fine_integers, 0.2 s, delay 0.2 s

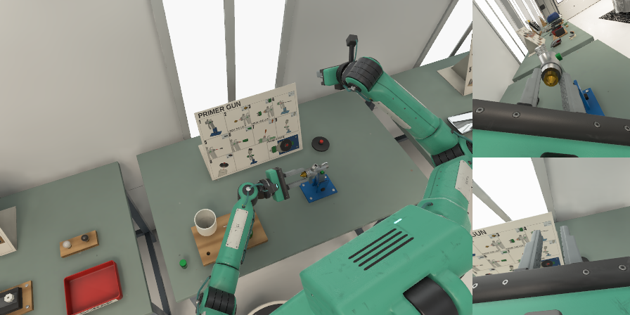R 636 -485 447, 75 -20 -63, -26 -97 0, 26. L 477 -314 176, -20 -98 1, -76 15 -64, 28. Base. Camera 114 189 1180, 46 -29 -84, -55 -84 -1
63557,-48473,44681,27208,-3598,12939,2624,47658,-31425,17577,5997,-17092,15625,2768,0,0,0

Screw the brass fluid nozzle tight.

63559,-48479,44674,27206,-3596,12940,2624,47743,-31528,17481,11305,-12029,9608,2768,2,8,3
